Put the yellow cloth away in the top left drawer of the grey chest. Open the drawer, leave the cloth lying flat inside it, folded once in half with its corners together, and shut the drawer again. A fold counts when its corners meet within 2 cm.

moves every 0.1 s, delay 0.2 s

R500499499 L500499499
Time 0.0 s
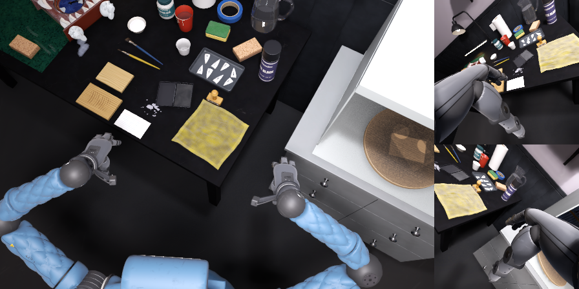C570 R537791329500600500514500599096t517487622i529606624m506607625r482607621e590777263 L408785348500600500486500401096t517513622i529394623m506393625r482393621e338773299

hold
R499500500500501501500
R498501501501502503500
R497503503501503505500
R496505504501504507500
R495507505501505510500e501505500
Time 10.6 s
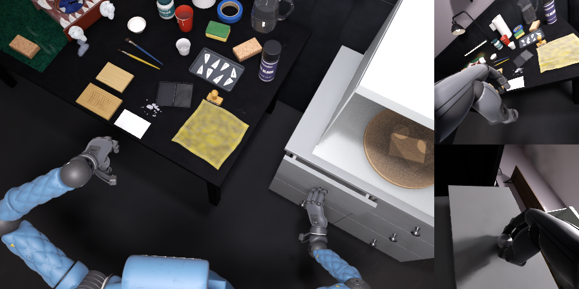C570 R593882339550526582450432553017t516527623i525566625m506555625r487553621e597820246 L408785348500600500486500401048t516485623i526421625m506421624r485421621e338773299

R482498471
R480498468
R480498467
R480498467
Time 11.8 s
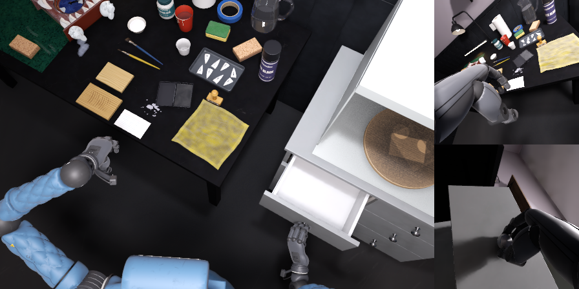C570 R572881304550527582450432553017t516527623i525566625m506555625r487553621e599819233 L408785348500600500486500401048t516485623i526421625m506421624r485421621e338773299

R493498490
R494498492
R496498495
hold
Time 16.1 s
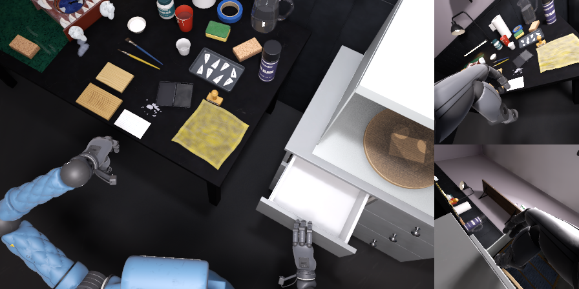C570 R564845303522537590477412541049t517514623i526579625m506580625r485579621e596793209 L409786349500600500485500401048t516485623i526421625m506421624r485421621e339773299

R498488552490504514500 L519522518500508500500
R498488552490503515500 L519523519501508499500
R494489550490503514500 L519523519501509499500
R488490548489504513500 L519523519500509500500
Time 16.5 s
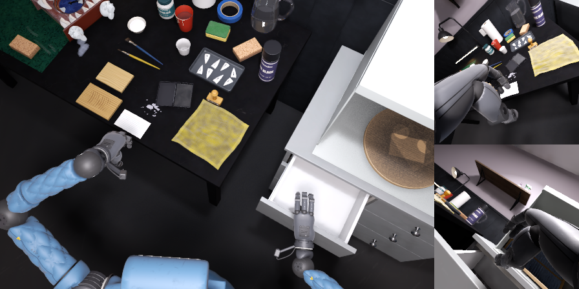C570 R564840329515555582501417556049t517514623i526579625m506580625r485579621e599800219 L417797358500600500472500404048t516485623i526421625m506421624r485421621e343777305

R478491541487504511500 L519522520500509500500e513507514
R467494531484504508500 L519522520501509500500
R458496523483504505500 L518522519501508500500
R452499517483504503500e485513568 L519523519500508499500
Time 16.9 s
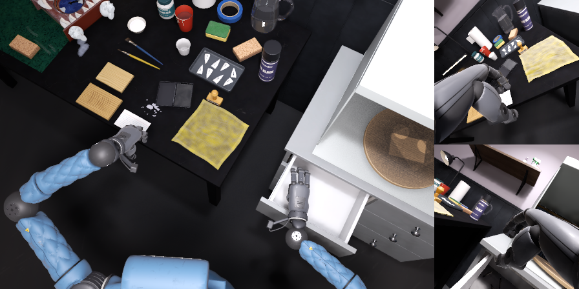C570 R557837345508570571517429568049t517514623i526579625m506580625r485579621e600807232 L425806366500600500461499408048t516485623i526421625m506421624r485421621e347780310

R451499515482504503500 L519523519500509499500
R451498514482504503500 L519523519501509500500
R450498513482504503500 L519522519501509500500
R451498513483504503500e460496561 L519522519500509499500
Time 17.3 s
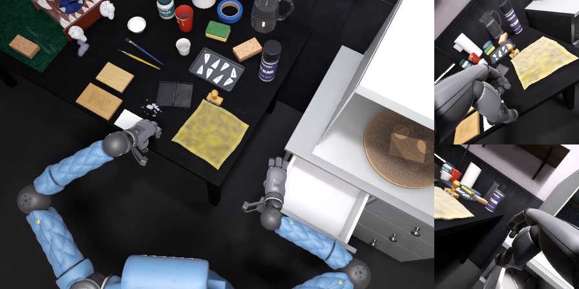C570 R537837353507587549525451583049t517514623i526579625m506580625r485579621e594812260 L434817375500600499449499414048t517485623i526421625m506421624r485421621e353785316

R451499514483503503500e457488555 L519522519500508499500
R451499514483503503500e454488549 L519522519501508500500
R453499513483504503500e452492542 L520522519501509500500
R455499512484504504500e452494535 L520522519501509500500
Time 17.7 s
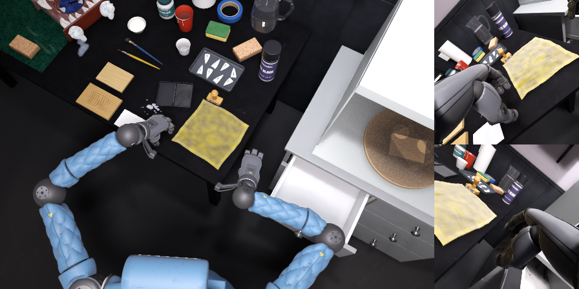C570 R515838358505597524532475592049t517514623i526579625m506580625r485579621e578810287 L443827384500600499438500422048t516485623i526421625m506421624r485421621e361790322

R464499510488503503500 L516518516501507500500
R475499506492501502500 L512513511500505500500
R487498503496500501500 L507506505500503499500
R496498500 L503501501
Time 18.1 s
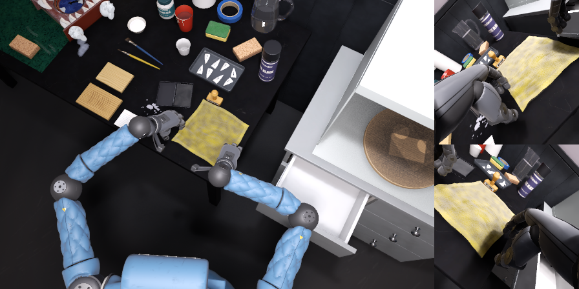C570 R498838363501600502538497593049t517514623i526579625m506580625r485579621e558807303 L450837392500600500429499430048t517485623i526421625m506421624r485421621e372796326

R500498499500500500500 L500499499501500500500
hold
Rt500501500i500498500m500498500r500498500 Lt500499500i500501500m500501500r500501500
R499505500t500505500i499495500m500495500r500495500 L501504498t500495500i500505500m500505500r500505500
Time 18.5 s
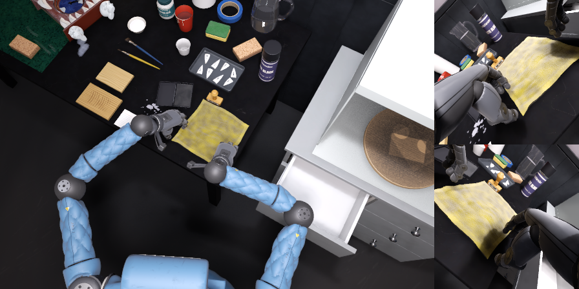C570 R495838364500600500538500593049t517514623i526579625m506580625r485579621e555806305 L452838393500600500428500431048t517485623i526421625m506421624r485421621e374798327

R497512501i499495500m500495500r500495500 L502511497e503504501
R495518502t500504500i499494500m500494500r500494500 L503518497500499500500t500495500i500505500m500505500r500505500
R495520502t500504500 L503519497t500496500i500504500m500504500r500504500
R497519501 L502518497t501496500i500502500m500501500
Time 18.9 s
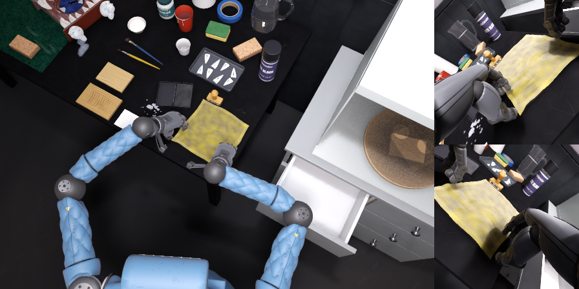C570 R495842364500600500538500593040t517518623i526574625m506575625r485575621e554808305 L452842392500600500428500431039t517481623i526425625m506426624r485425621e374798327

R499513500t500501500i500498500 L501513497t500501500r500501500
R499507499t500506499i500496499m500497499 L500506498t500497500i500502500m500501500r500503500
Rt500501500i500500499m500499500 Lt501487497i499508499m500505499r500505500
Ri500501500 L500500499t501484497i499509499
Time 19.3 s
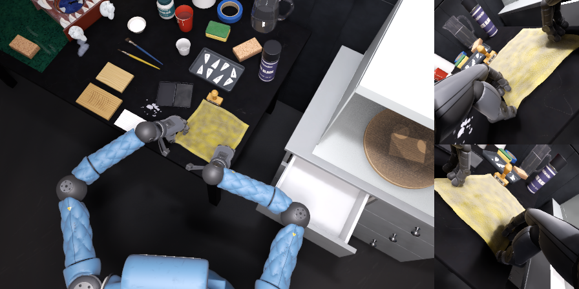C570 R493849365500600500538500593033t517521623i526570625m506571625r485571621e553812305 L453849392500600500428500430034t517479624i526428625m506428624r485429621e374802327

Ri500502501m500501501 L500500499t501489497m500505499r500505500
Ri500502501 Lt500498500m500503500r500505500
R501500499m500502500 Lt500503501i500501500
Rt499499501i500502500 Lt499505502i500499500r500503500
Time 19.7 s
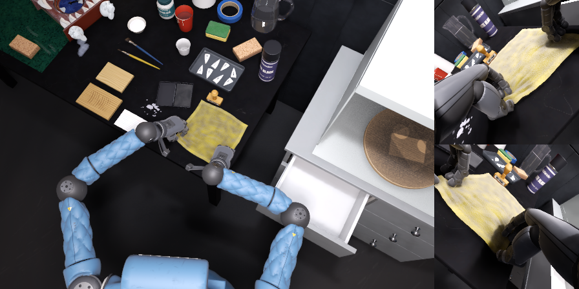C570 R493849365500600500538500593031t517523623i526570625m506570625r485571621e553812305 L453849392500600500428500430013t518464621i525436624m506433623r486435621e374802327

Lt499504502r500502500
Lt500504501r500502500
Li500499501m500501501
Lr500501500
Rt500505500i500497500m500498501r500496500 Lt500498500i500502500m500502500
R500501499t500507499i500495500m500496500r501494500 L500501499t501485496i499508498m500505499
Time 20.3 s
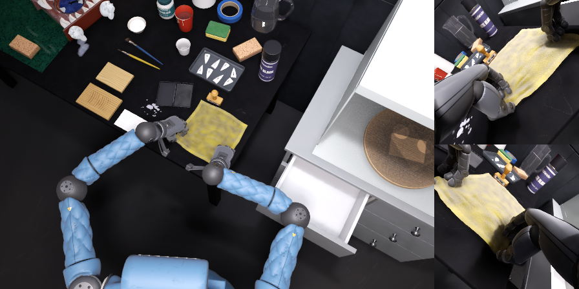C570 R493849365500600500537500593032t517522624i526571625m506571624r485571621e553812305 L453849392500600500428500430019t517470623i525435624m506435624r486439621e374802327

R500502499t500507499i500495500m500495500r501494500 Lt503473490i499515495m500508497r500501500
Rt500506500i499494500m500495500r501494500 Lt504470486i499518493m500510496r500502500
Ri499494500m500495500r501494500 Lt503477489i499516494m500508497r500503500
Rt500504500i499494500m500495500r501494500
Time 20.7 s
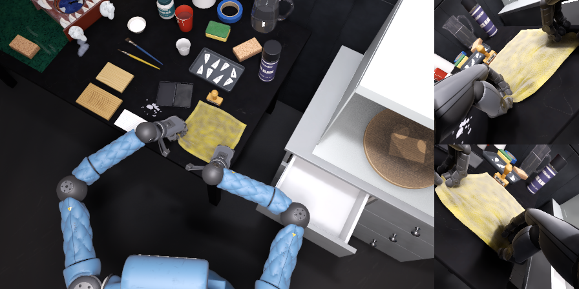C570 R493849365500600501537499593022t516528623i525567625m506567624r486565621e553813305 L453850392500600500428500430001t518458620i525441623m506441622r486440621e374802327

R501502498t500506500i499493500m500495500r501494499 Lt503478489i499518493m500506498r500502500
Ri499493499m500495500r501494499 Lt503477488i498519493m500507498r500503500
Rt500506499i499492499m500495500r501494500 Lt503476488m500508498
Rt500506499i499493499m500495500 Li498520492m500508497r500502500
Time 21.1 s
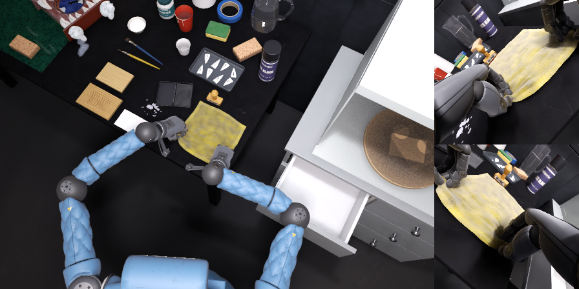C570 R493849365500600501537499593009t516534624i525560625m506560624r487557621e553813305 L453850392500600500428500430000t518457620i525441624m506443623r487444621e374802327

Rt500506500i499494500m500495500r500495500 L499501499t503475487i498520492m500509497r500502500
Ri499493500m500495500r501494500 Lt504474486i498521491r500502500
Rt500501500i499492499m500494500 Lr500502500
Rt501512496i499491497m500496498 Li498522491m500509496r500502500
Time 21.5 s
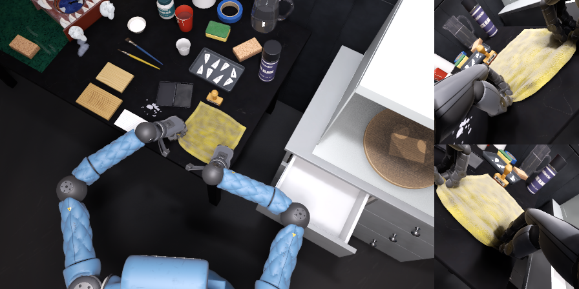C570 R493849365500600501537499593004t516536625i524556626m506557625r487551621e553813305 L453849392501600500428501430000t518457620i525441624m506444623r487446621e374802327

R501502498t503528490i499484494m500492496 L499500499t504473486
R501499498499499500500t505541481i498479490m500489494 L499498499
R501495498t506543478i498477488m500489494 L499494499m500510495r500501500
R501489499 L500488499t504472485i498523490
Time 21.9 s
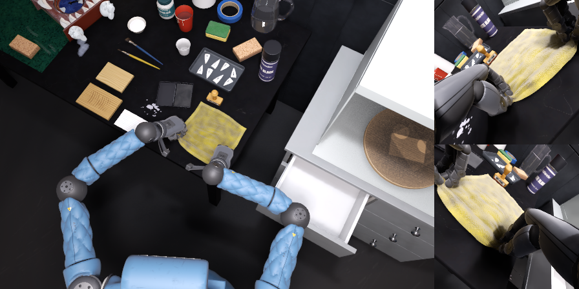C570 R493849365500600500537500593000t516536625i524552625m506553624r487547621e553813305 L453849392501600500428501430000t518457621i525441625m506444624r487448621e374802327

R501483499i498475488m500489495 L500482499
R500480498e498489502 L500480499r500501500
R500482498e498489502 L500482499
R500487499 L500487499
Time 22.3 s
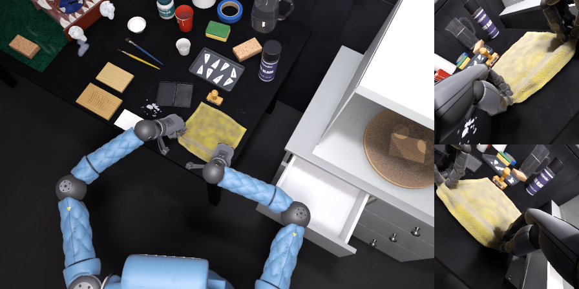C570 R493844365500600500537500593000t516539624i524554626m506554624r487547621e553811305 L453844392500600500428500430000t518457621i525442625m506445624r487449621e374801327

R500492499 L500491499
R500495499 L500494499
hold
hold
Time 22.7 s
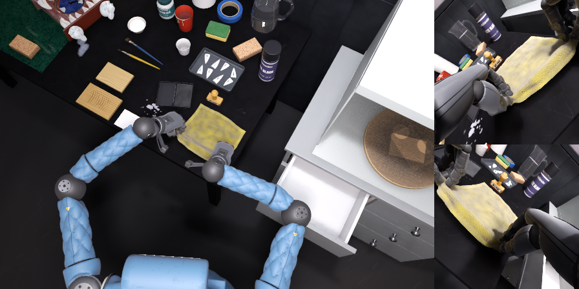C570 R493840365500600500537500593000t516539624i524553626m506553624r487547621e553807305 L453840392500600500428500430000t518457621i525442625m506445624r487450621e374798327

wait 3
R501499499
L501499499
hold
hold
R500498498 L499498498
R498494495 L497494495
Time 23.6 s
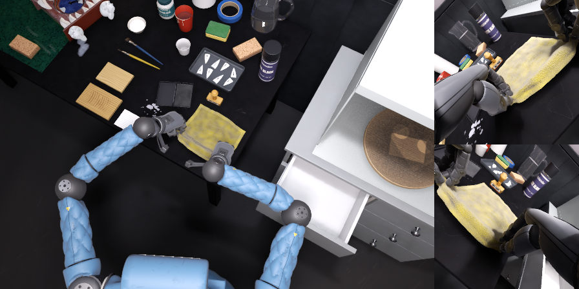C570 R493840365500600500537500593000t516539624i524553626m506553624r487547621e553807305 L453840392500600500428500430000t518457621i525442625m506445624r487450621e374798327

R496489492 L495489491
R493482486 L492482485500499500500e490490496
R490476481500499500500e497482502 L489476480e485486494
R487469477e497466501 L486469476500499500500
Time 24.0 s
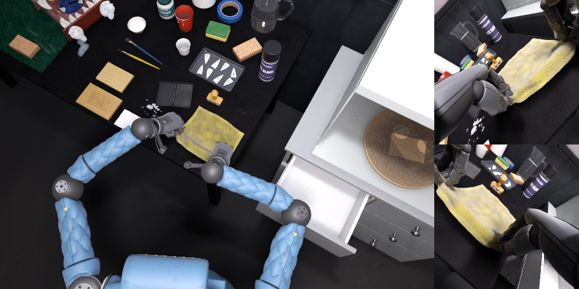C570 R492837363500600500537500593000t516539624i524553626m506553624r487547621e553806306 L452837389500600500428500430000t518457621i525442625m506445624r487450621e372797327

R486466475500499500500e497456498 L485466473
R485464473500498500500e495451495 L484463471500499500500
R485464472e493450492 L483464470500498500500
R485464473499499500500e491450489 L483464471
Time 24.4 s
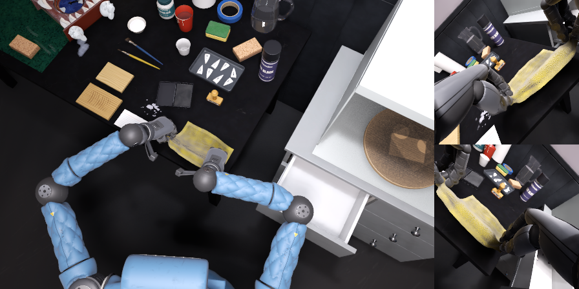C570 R486824353500600501535499594000t516539624i524553626m506553624r487547621e551792305 L445823379500600501430501429000t518457621i525442625m506445624r487450621e363790322

R485466474499499500500e490452486 L484466472499499501500e493494495
R487480476e492466488 L486480474e487493490
R490497480500499500500e494487496 L489498479499499500500
R496516491e499505503 L495515491
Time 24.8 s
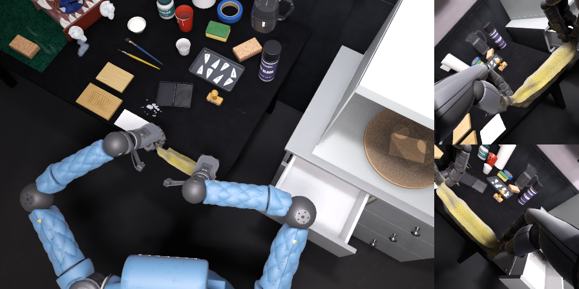C570 R479809342500600500534500594000t516539624i524553626m506553624r487547621e548770300 L438809367500600500431500427000t518457621i525442625m506445624r487450621e355785317

R503527503e504514506 L503527504
R512523519 L512523519
R519510529 L519510529
R523504534 L522503534
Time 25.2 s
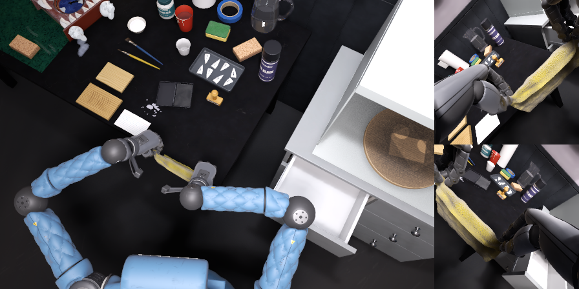C570 R479818342501600500533500594000t516539624i524553626m506553624r487547621e548770300 L438818367500600499432500427000t518457621i525442625m506445624r487450621e353787316

R523502536 L522501536501500500500
R522502536 L521502535
R521502534 L521503533
R520503532 L520503531e537501512
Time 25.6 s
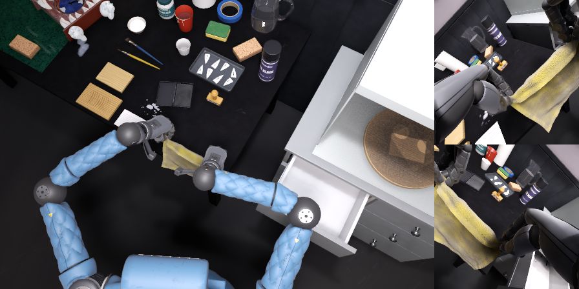C570 R489820358500600500533500594000t516539624i524553626m506553624r487547621e552775301 L447820383500600499432499427000t518457621i525442625m506445624r487450621e367788324

R520504531 L518504530
R519505529 L517504529
R517506528 L517507528
R516507527 L516507526
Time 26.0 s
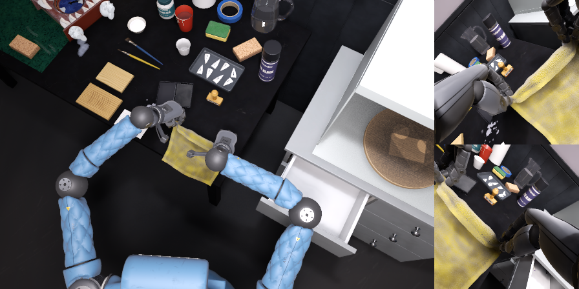C570 R497822370500600500533500594000t516539624i524553626m506553624r487547621e553778301 L455822395500600499432500427000t518457621i525442625m506445624r487450621e379788327

R514508522 L513508521
R503509504 L502508504
R493508487 L492508487
R489505482 L488505482
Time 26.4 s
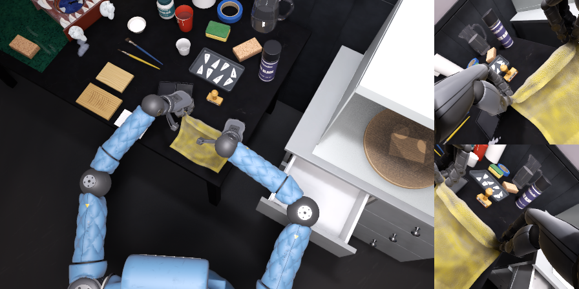C570 R503826381500600500533500594000t516539624i524553626m506553624r487547621e553782303 L462826405500600499432499427000t518457621i525442625m506445624r487450621e396790329

R492503486 L491504485
R497502492 L496502492
hold
hold
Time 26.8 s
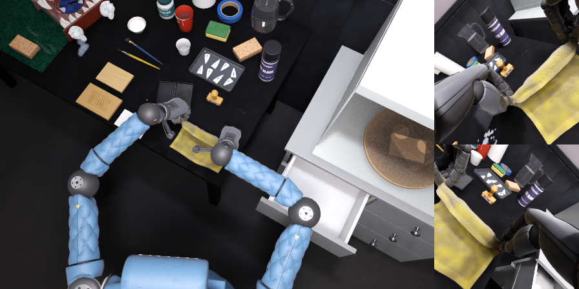C570 R499829375500600500533500594000t516539624i524553626m506553624r487547621e554784302 L458829400500600500432500427000t518457621i525442625m506445624r487450621e386792329

hold
hold
hold
R499498499 L499498498
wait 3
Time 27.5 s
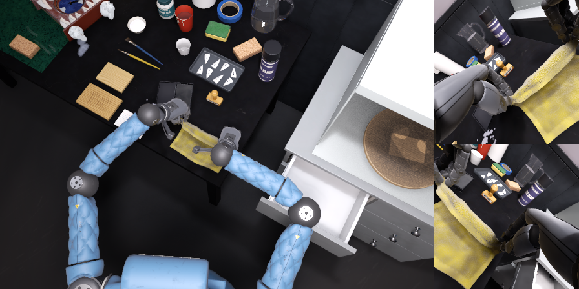C570 R499829375500600500533500594000t516539624i524553626m506553624r487547621e554784303 L458829399500600500432500427000t518457621i525442625m506445624r487450621e385793329

R498502494 L497501493e495499499
R496505489e501501500 L495504487
R494507485e502501499 L492507483
R493508483e503503499 L492509482
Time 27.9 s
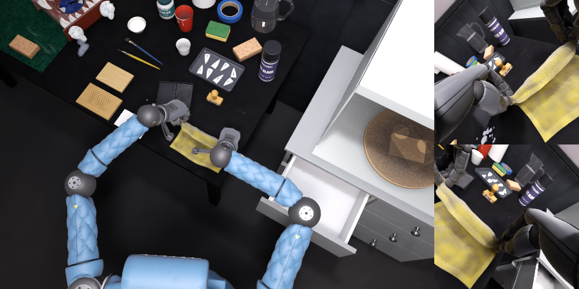C570 R498831373500600500533500594000t516539624i524553626m506553624r487547621e555784302 L457830397500600500432500427000t518457621i525442625m506445624r487450621e382792328

R493511483 L492511482
R494513485 L493513483
R494514487 L493514485
R495515488 L494514488
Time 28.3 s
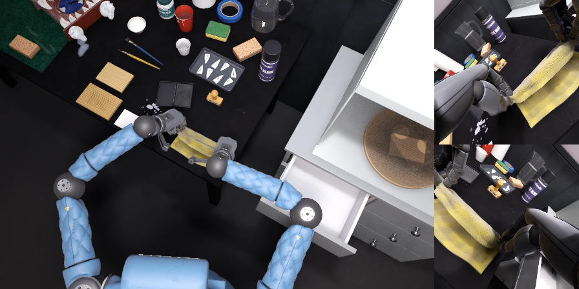C570 R496835367500600500533500594000t516539624i524553626m506553624r487547621e555784302 L454834390500600500432500427000t518457621i525442625m506445624r487450621e375793327

R496515491 L495515491
R497514493 L497515493
R497513495 L497513495
R498510496 L498511496
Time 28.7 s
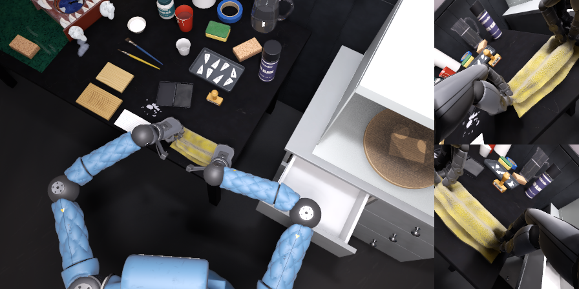C570 R493842363500600500533500594000t516539624i524553626m506553624r487547621e556788303 L451841386500600500432500427000t518457621i525442625m506445624r487450621e369797326

R500506497 L499506497
hold
hold
R500498499
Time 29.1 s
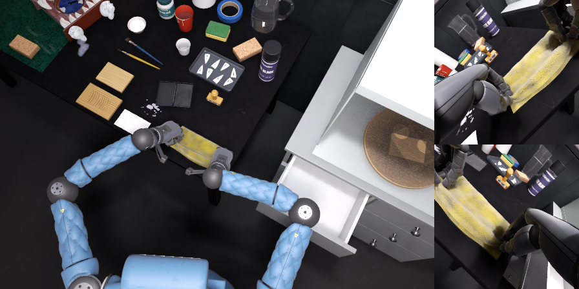C570 R493846362500600500533500594000t516539624i524553626m506553624r487547621e556790303 L450846385500600500432500427000t518457621i525442625m506445624r487450621e368799325

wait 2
L501498500
R501498500
hold
L500499499
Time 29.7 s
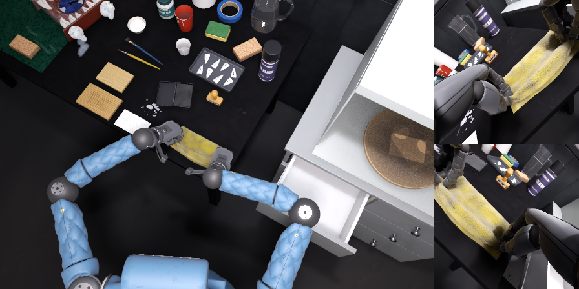C570 R493846362500600500533500594000t516539624i524553626m506553624r487547621e556790303 L451845385500600500432500427000t518457621i525442625m506445624r487450621e368799325

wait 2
Rt505534483i498479491m500493496r500504500 Lt503476487i498520491m500508496r500498500
Rt502510495i500499499m500508500r499515502 Lt501492496i499507496m500499499r499491500
Rt501481500i502523500m500523501r497531501 Lt500513501i501493499m500488500r499484500
Rt501469500i503527500m500526501r497532500 Lt499521503i501488500m500486501r498482500
